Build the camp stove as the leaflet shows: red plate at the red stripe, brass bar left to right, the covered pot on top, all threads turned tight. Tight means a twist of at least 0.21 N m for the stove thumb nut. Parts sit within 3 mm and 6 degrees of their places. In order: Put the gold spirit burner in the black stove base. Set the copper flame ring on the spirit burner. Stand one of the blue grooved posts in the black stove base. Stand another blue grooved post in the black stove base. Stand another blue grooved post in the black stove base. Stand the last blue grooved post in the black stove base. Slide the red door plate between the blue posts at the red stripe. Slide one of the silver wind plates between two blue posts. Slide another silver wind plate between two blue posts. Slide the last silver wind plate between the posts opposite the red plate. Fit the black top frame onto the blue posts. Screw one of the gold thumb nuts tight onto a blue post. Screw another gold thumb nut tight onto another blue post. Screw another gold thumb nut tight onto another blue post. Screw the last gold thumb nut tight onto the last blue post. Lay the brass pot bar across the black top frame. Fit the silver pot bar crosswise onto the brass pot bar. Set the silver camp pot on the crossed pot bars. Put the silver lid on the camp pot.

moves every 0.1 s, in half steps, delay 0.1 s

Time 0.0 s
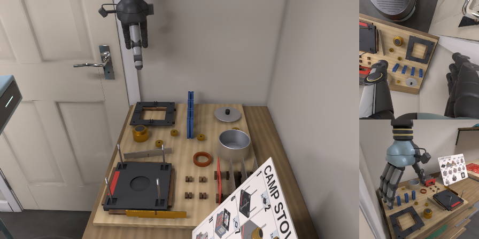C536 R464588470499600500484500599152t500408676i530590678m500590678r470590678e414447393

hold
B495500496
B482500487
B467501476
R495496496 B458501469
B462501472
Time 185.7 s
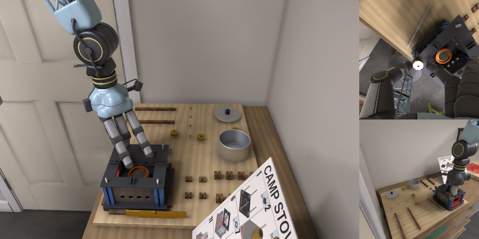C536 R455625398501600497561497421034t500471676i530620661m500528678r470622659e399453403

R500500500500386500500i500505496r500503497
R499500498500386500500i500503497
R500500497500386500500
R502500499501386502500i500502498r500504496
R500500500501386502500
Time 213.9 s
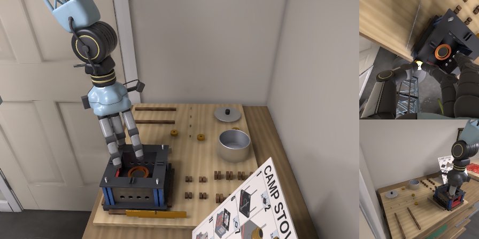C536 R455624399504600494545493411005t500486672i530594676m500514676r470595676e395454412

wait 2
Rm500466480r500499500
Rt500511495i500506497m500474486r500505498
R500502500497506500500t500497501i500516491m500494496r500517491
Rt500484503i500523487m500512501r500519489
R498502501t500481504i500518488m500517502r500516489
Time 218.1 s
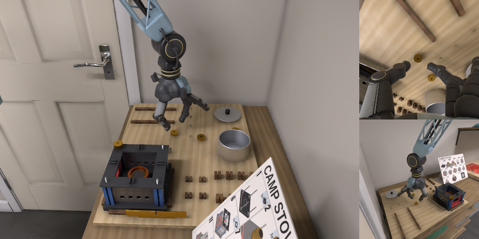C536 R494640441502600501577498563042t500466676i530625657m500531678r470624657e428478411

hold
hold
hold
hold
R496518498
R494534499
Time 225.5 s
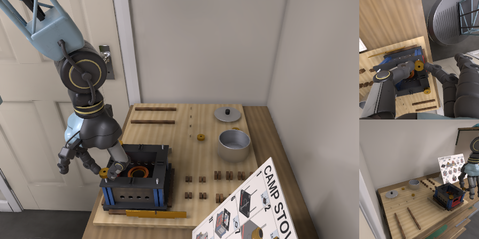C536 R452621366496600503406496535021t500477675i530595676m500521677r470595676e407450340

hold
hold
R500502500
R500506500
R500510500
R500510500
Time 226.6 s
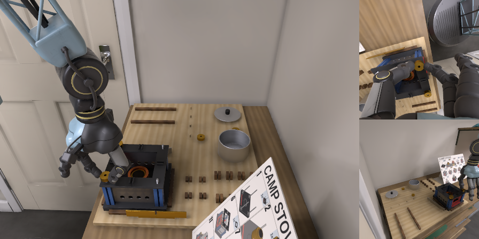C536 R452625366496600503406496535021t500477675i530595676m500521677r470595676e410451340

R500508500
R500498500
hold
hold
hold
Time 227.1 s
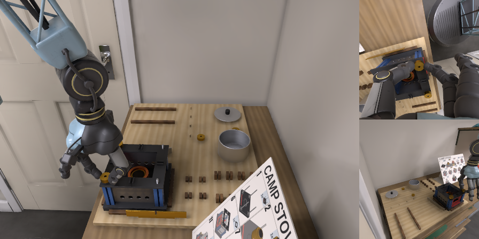C536 R452625366496600503406496535020t500477675i530595676m500521677r470595676e411452340

hold
hold
R500498503500546500500
R499496506500592500500
R499496506498616501500
R501498504498620501500t500510497m500486495
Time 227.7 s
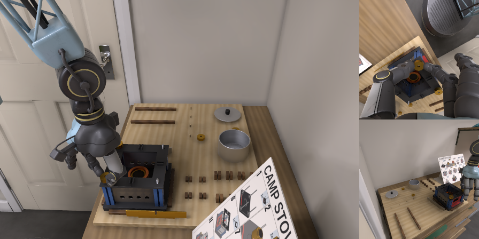C536 R452625366497600503422495562020t500476675i530595676m500520677r470595676e410451343

R501498502500622500500
R501496502500622500500
R501496502500620500500
R501498502500620500500
R501496502500620500500
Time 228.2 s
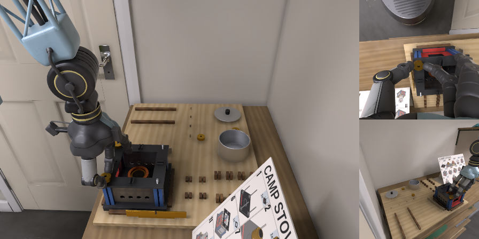C536 R452625366501600504527496596020t500476676i530595676m500520677r470595676e409449355

R501496502500622500500e490496560
R501498502500622500500
R501498502500620500500
R500496500500618500500
R500496500500616500500
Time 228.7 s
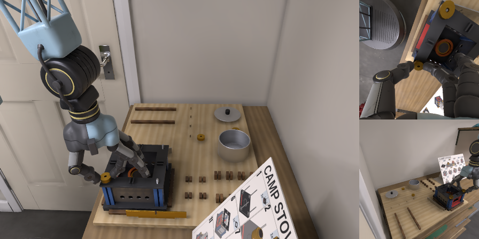C536 R452625366503600502598497521021t500476676i530595676m500520677r470595676e407448369

R500496500500614500500
R500498500500614500500e493510570
R500498500500614500500
R501498502500612500500
R500496500500610500500
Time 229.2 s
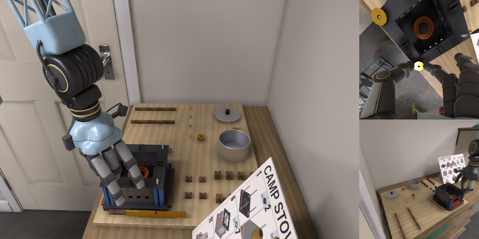C536 R452625366502600498569497427020t500476676i530595676m500520677r470595676e406450385

R500496500501608502500
R500498500501608502500
R500500500500606500500t500511496m500485495
R498500501498606501500e495530572
R498500501500604500500
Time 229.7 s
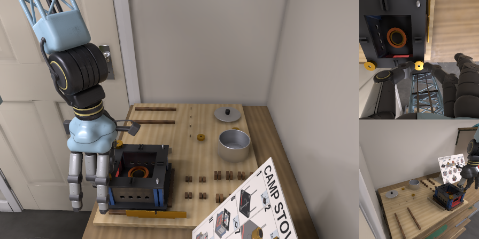C536 R452625366499600498479498402020t500477675i530595676m500521678r470595676e405455401

R500500503500604500500
R500500500500604500500t500509497m500484494e500534563
R498500501501602502500
R498502501501586502500t500505499m500490497
R500502500501548502500t500501500m500498500
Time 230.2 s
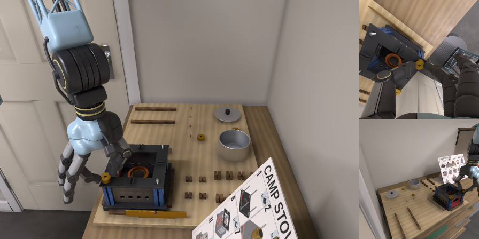C536 R452625366497600499413497450018t500479675i530595676m500521678r470595676e404463417

Rt500499500m500501500
R498500501t500499500m500501500
R498500501500482500500t500498500
R498500501500444500500t500498500m500501500
R499500498499410498500t500495500m500504500e499472458
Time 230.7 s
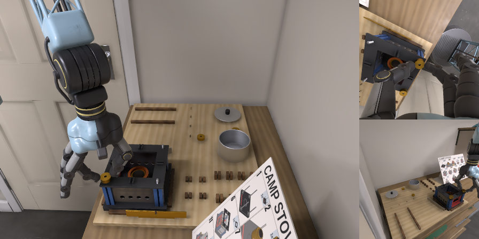C536 R452624367496600500407497462022t500478675i530595676m500523679r470595676e404465420

R499500498499396498500t500493500i500513493m500506499r500513493
R499500498500394500500i500519489r500517491
R500500500500396500500i500520488m500502500r500517490
R500500497500396500500i500517488r500515490
R500498500499394498500i500511491r500513490
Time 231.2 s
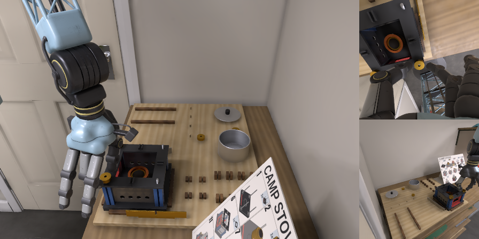C536 R452625366499600498474497404034t500471675i530615665m500529678r470612667e404457406

R500498500499392498500t500499501i500507494
R500500500500392500500r500505495
R499500498500392500500
R500500500500392500500i500501499r500502499
R497500500500392500500e502488443
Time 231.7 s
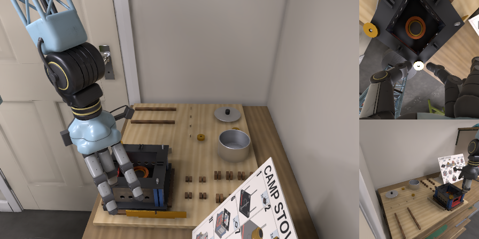C536 R453625366502600498565497424035t500469676i530624657m500529678r470624657e405451390

R500500500500390500500
R500500500500388500500
R500498497500386500500
R499500498500386500500
R500500500500386500500
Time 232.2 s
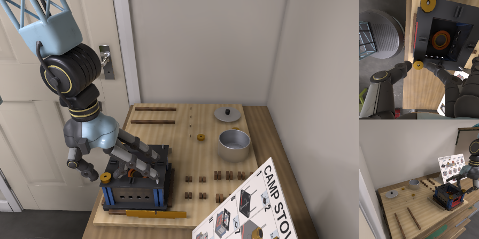C536 R452624366503600501599497514035t500469676i530624657m500528678r470625657e406448375

R500500500500386500500
R500500500500386500500
R500500500500386500500
R500500500500386500500
R500500500500388500500e506504452
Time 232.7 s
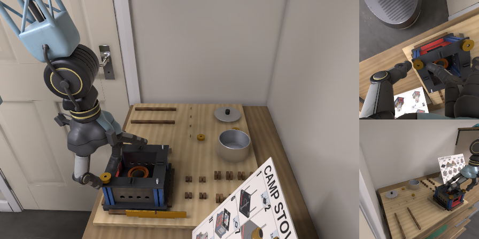C536 R452624366502600503549496587035t500469676i530624657m500528678r470625657e407448360

R499500498501388502500
R500502500500386500500
R500502500500386500500e509508458
R498500501500386500500
R500500500500386500500t500504500m500496500
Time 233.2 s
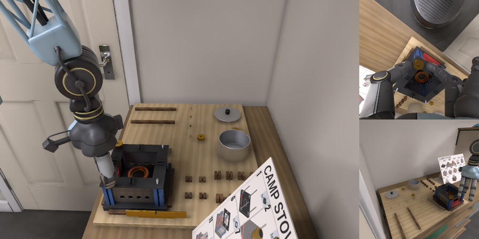C536 R452624366498600503442496581035t500469676i530624657m500528678r470625657e409449349

R500502500500386500500t500506500m500495500
R500504500500408500500m500495500
R498502501500450500500t500506500m500495500
Rt500506500m500495500
Rt500500499m500495500
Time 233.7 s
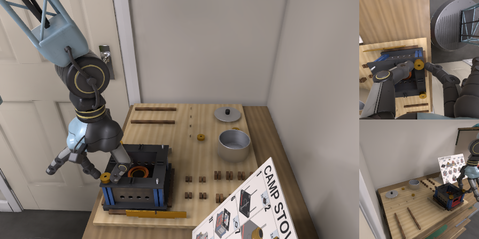C536 R452625366496600501402496521024t500475676i530624657m500522678r470625657e411452340

Rt500503499m500496499
R498500501500522500500t500508497i500496504m500491496r500497503
R500500500500564500500t500513496i500493506m500486494r500493506e496494528
R500500500501600502500i500493506m500485494r500493506
R500500500501614502500t500513496i500492506r500492506
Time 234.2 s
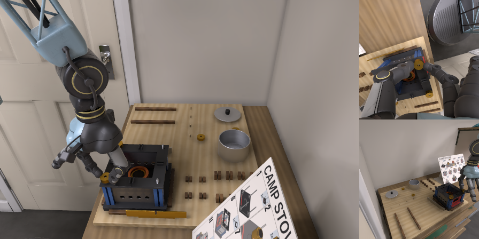C536 R452625366497600502408496539021t500476676i530621660m500520678r470622660e411451342

R499500498500616500500t500512496i500492506r500492506
R498498501500616500500t500512496i500492506r500492506
R498498501500616500500i500492505r500492505
R498500501500616500500i500492505r500492505
R498498501500616500500i500492505r500493504e493494553
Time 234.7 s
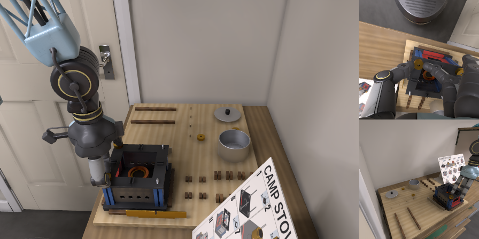C536 R453625366500600504496496600020t500476676i530608670m500520677r470608670e409449352

R498498501501614502500i500492505r500493504
R498498501501614502500
R498500501500616500500r500495502
R500498503500616500500
R500498503500616500500r500497501
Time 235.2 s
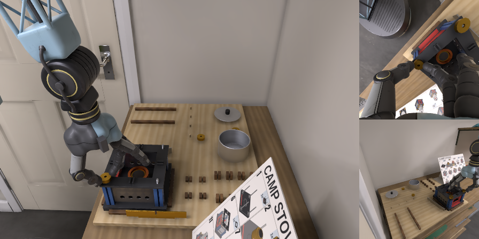C536 R452625366503600503584496555020t500476676i530599675m500520677r470599675e407448364

R500500503501614502500r500496502
R500500503500614500500e493508570
R501500502500614500500
R502498503500616500500
R502500503500614500500
